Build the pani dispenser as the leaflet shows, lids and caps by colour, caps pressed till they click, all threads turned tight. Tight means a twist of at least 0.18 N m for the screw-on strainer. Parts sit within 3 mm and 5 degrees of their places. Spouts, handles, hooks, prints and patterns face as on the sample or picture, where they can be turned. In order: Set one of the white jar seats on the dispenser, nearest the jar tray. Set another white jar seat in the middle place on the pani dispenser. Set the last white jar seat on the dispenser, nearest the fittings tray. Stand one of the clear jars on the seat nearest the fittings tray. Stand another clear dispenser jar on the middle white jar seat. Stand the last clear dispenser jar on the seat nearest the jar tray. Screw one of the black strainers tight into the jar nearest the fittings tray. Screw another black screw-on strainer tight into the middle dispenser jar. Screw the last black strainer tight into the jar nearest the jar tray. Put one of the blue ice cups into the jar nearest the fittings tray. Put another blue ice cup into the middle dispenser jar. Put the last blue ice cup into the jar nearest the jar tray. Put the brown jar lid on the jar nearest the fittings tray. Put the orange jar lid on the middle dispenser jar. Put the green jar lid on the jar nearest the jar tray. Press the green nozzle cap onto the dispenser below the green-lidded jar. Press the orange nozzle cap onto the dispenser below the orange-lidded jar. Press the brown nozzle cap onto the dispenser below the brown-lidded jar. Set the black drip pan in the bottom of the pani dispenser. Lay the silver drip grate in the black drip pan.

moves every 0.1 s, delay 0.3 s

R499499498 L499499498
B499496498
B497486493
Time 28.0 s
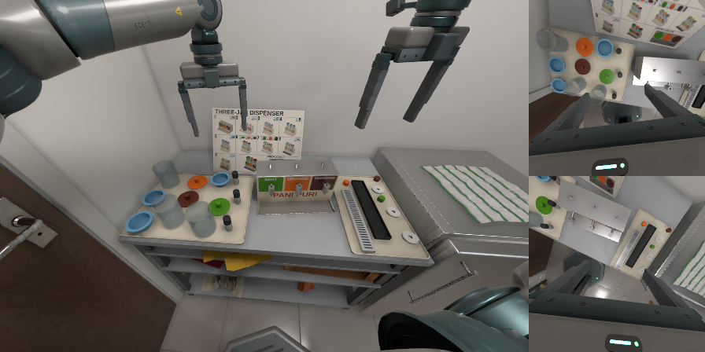C541 R569545355500600500597500525128e626484292 L465561377500600500597500525128e407507316 E485541

L501499499 B495472487
R505500499 B492459481
B490449476
B488443472
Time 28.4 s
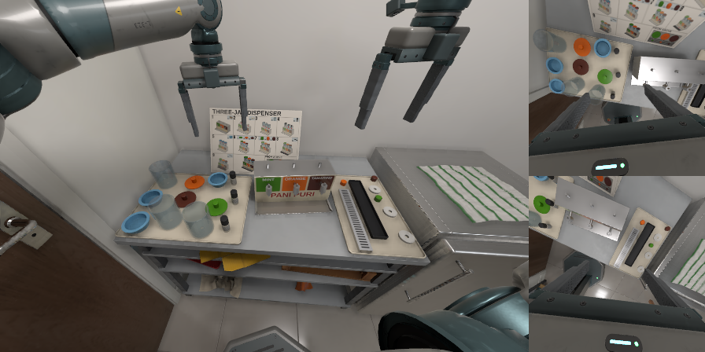C541 R570544355501600500597499525128e627484293 L466561376501600500597499525128e407507316 E485541

B488442471
B488445473
B490452476
B492461481
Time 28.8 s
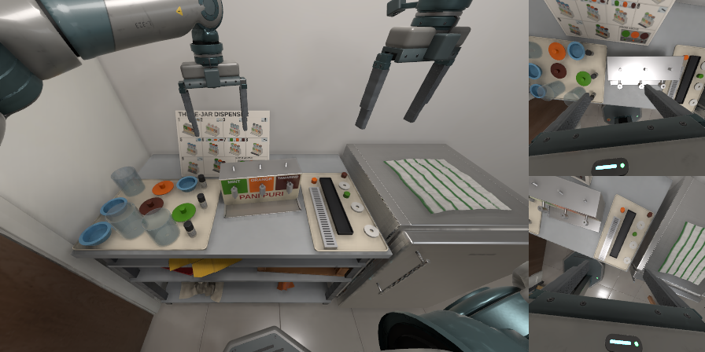C541 R570545355500600500597500525128e622484293 L466561376500600500597500525128e402507315 E485541

B495473487
B497487494
hold
hold
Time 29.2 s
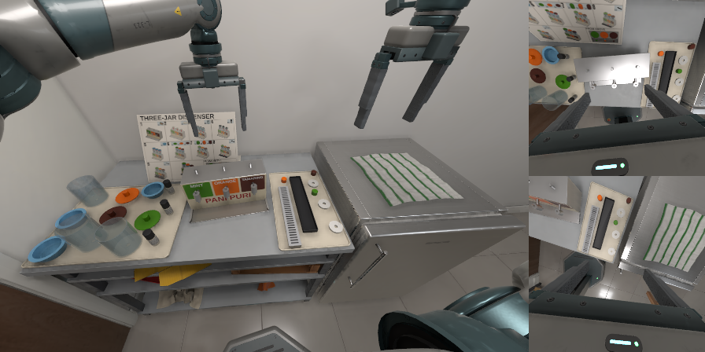C541 R569545355500600500597501525128e623483293 L465561376499600500597501525128e403507315 E485541

hold
hold
hold
hold
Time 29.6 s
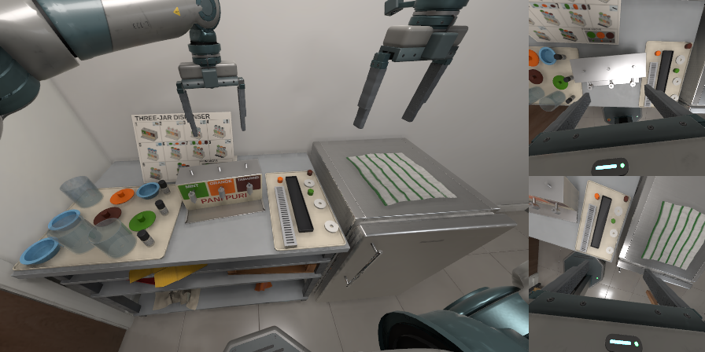C541 R569544355500600500597500525128e627483292 L465561377500600500597500525128e407507316 E485541

hold
hold
hold
hold
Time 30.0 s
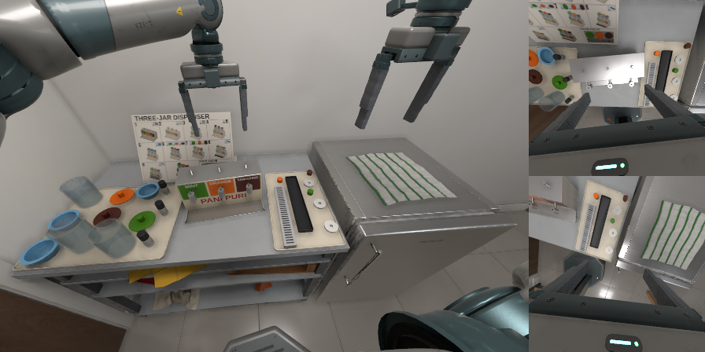C541 R569545355500600500597500525128e626484292 L466561377500600500597500525128e406507316 E485541

hold
E501500
E514500
E538501
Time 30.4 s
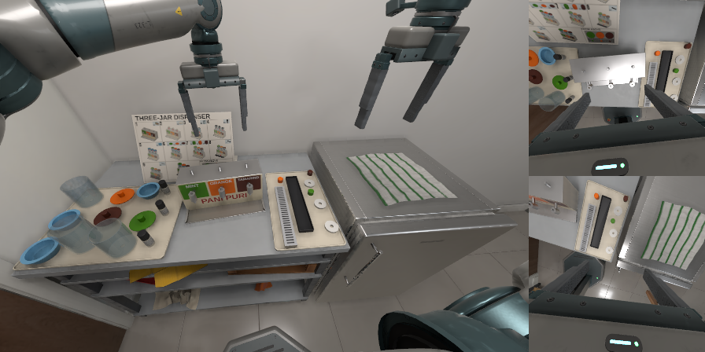C541 R569545355500600500597500525128e626483292 L466561377500600500597500525128e407507316 E485541

E560502
E566502
E550502
hold
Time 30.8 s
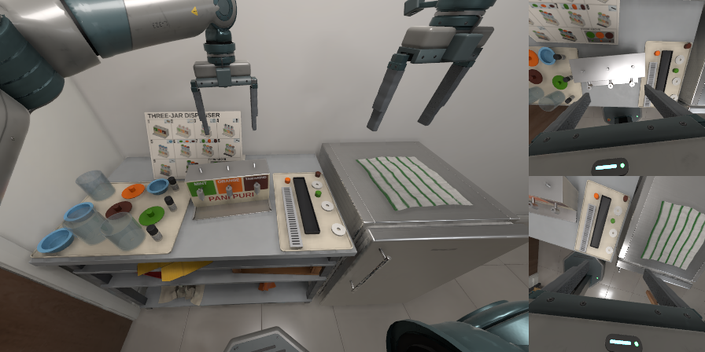C541 R579544349500600500599500517128e631484281 L477561379500600500599500517128e414507323 E490542

hold
hold
hold
hold
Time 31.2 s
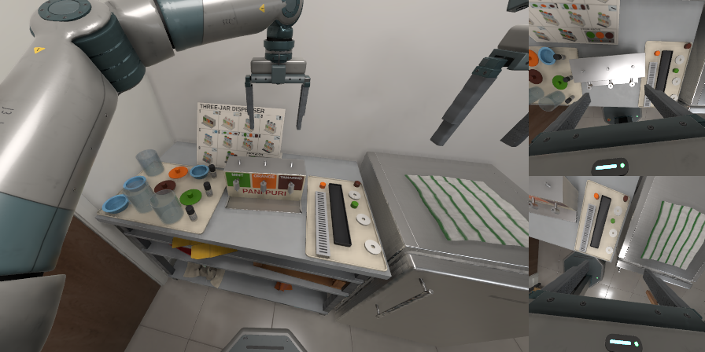C541 R600544330500600500600500496128e637483253 L507561380500600500600500497128e433507338 E502542

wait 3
R500499498
R502499497500501500500
R504498496
R506498495501502500500
R508498494501503500500e503502492
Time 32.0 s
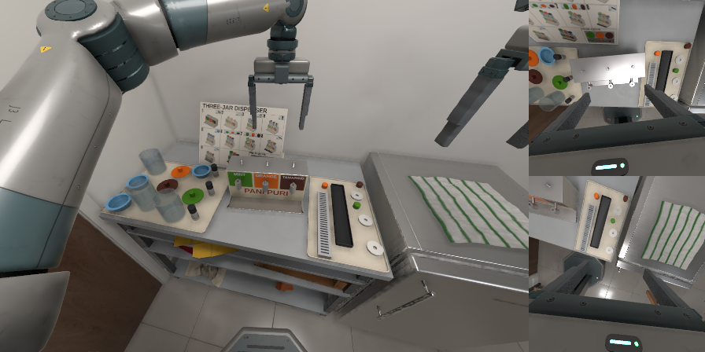C542 R601544329500600500600500496128e637483252 L508561380500600500600500496128e434507339 E502542

R510499492501503501500e503502490
R512499491501504501500e504503488
R513499491502504501500e506505487
R515500490502505501500e507507486
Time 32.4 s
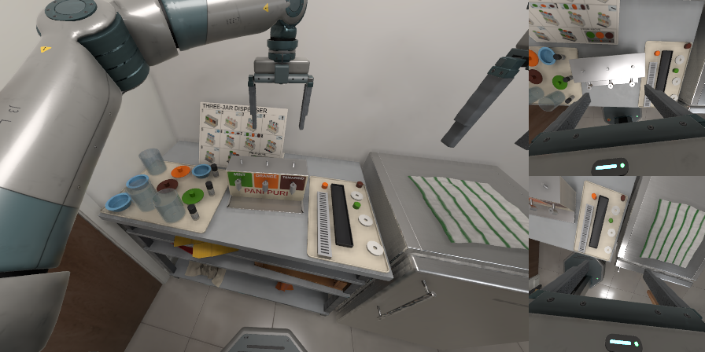C542 R604544328499600501600501493128e639485250 L508561380500600500600500496128e434507339 E502542

R516501489501505501500e508508485
R517502487501505502500e508509484
R518503486501505502500e509510483
R518504485501506502500e509512482
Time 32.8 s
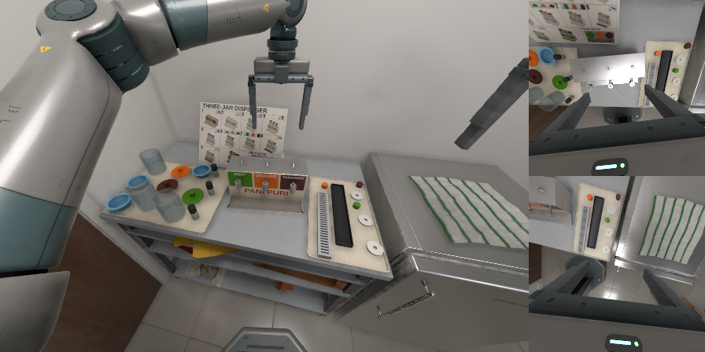C542 R609544325498600503599503488128e641486245 L508561380500600500600500496128e434507339 E502542

R518505485502506502500e510514482
R518506485502506503500e510516481
R518507485501505503500e511517481
R517510484501505504500e511519482
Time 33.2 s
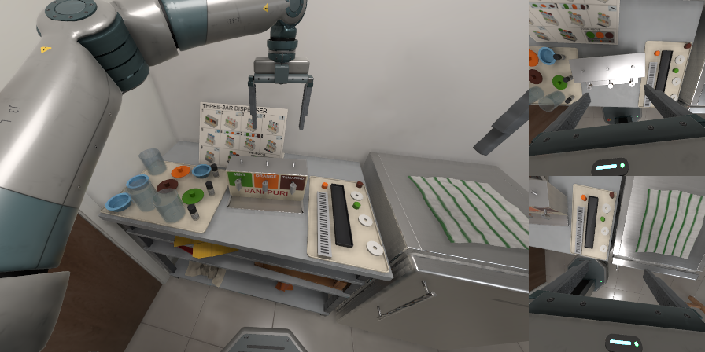C542 R616546320495600504598506481128e644490238 L508561380500600500600500496128e434507339 E502542

R516512484501505504500e511521482
R514514485501505505500e511523482
R513515485501505505500e511525484
R511516487501505505500e512527486
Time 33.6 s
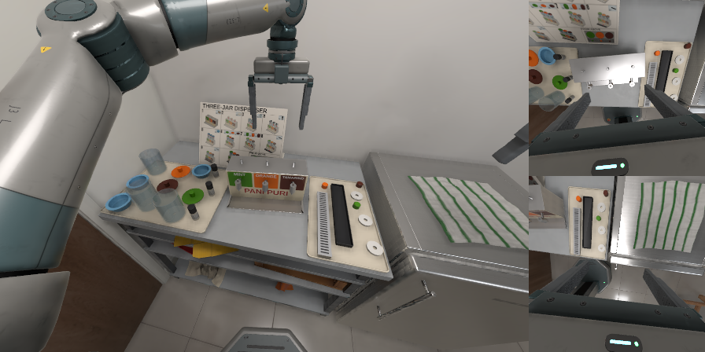C541 R622549315491599507596511475128e648497230 L508561380500600500600500496128e434507339 E502542

R509518488501504505500e512528488
R507519489500503506500
R505521491500502506500
R502521492500501506500e511532495
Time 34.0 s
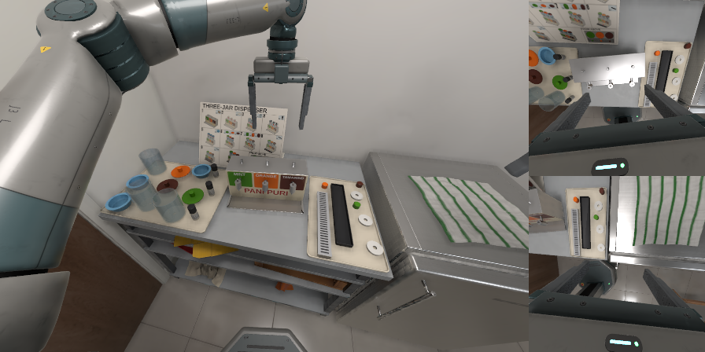C541 R627555311484598509594518469128e652506223 L508561380500600500600500496128e434507339 E502542

R499522494500501506500e511534498
R496522496500500506500e511536502
R494522499500499506500e510534505
R491522501500498505500e510535508
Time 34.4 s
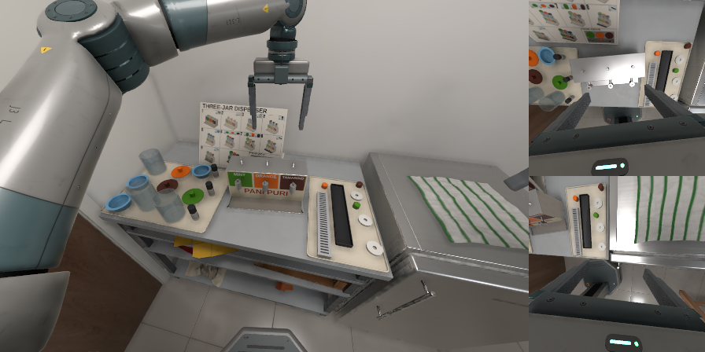C541 R629563308477597510591525467128e656517219 L508561380500600500600500496128e434507339 E502542

R488521503500498505500e509534511
R486521505500497505500e508532513
R484519506500496505500e507531517
R482517508500495504500e506528522
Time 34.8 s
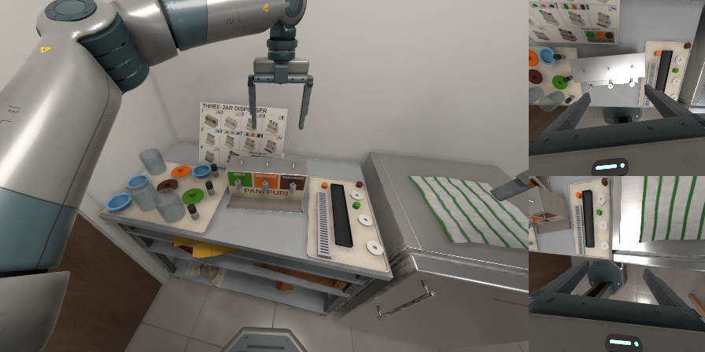C541 R627571308470595510589532468128e659529220 L508561380500600500600500496128e434507339 E502542

R480516509500494503500e505526525
R479514510500494502500e505525526
R478512511500494502500e504522527
R478510512500493501500e502517528
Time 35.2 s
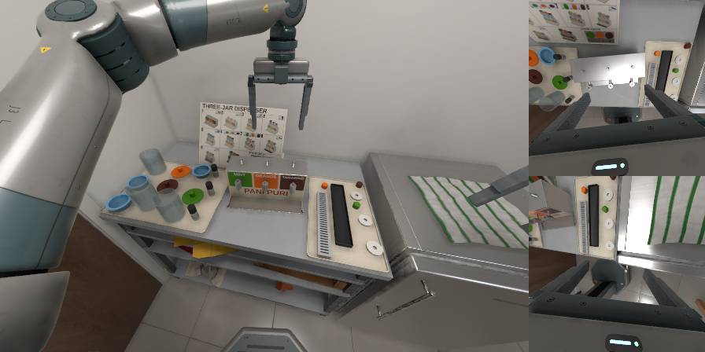C541 R622578311464593509589537473128e662539224 L508561380500600500600500496128e434507339 E502542

R477509511500493500500
R477507511500493499500
R477505511500493499500
R478503511500492498500e499505531 Le504501501
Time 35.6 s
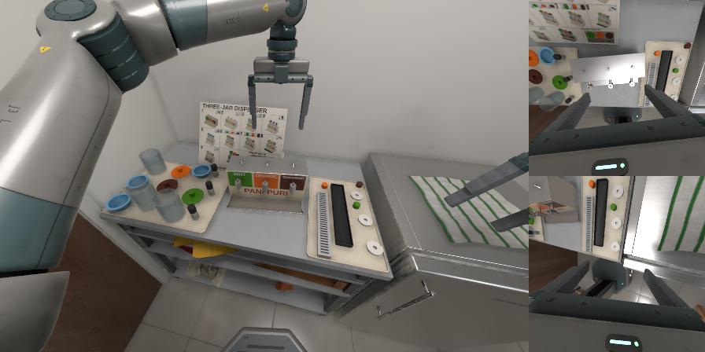C541 R614583315461592505590539480128e663546233 L508561380500600500600500496128e434507339 E502542

R478502511500492497500e497501530
R479500511501492496500e496496530
R478499511501492495500e496493532
R480497510501492495500e496491530 Le502500501
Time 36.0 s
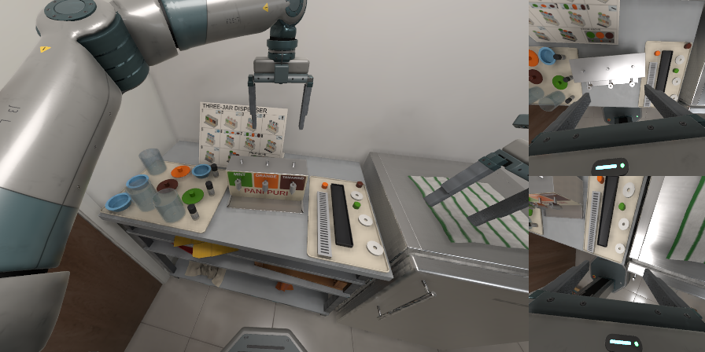C542 R607585319462592502592538487128e663550242 L508561380500600500600500496128e434507339 E502542

R483497508501493495500e495489526 Le502501500
R486496507501494494500e495488523
R487495507501495493500e494486524
R489494506501495493500e494486522
